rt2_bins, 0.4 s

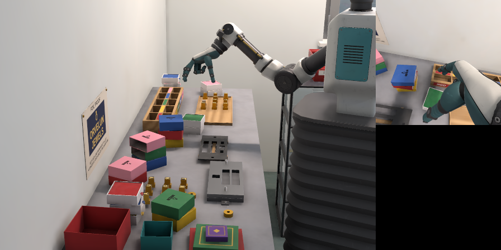R 619 -209 231, -8 42 -90, 99 17 0, 96, tips 15 -12 123, 23 106 124, 6 106 125, -10 40 66, -21 39 59. Base. Camera -213 1571 738, 42 -84 -34, -90 -44 0

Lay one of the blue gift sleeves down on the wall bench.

0 141 128 78 128 128 128 0 128 128 128 128 128 128 128 128 128 128 128 128 128 128 128 128 128 128
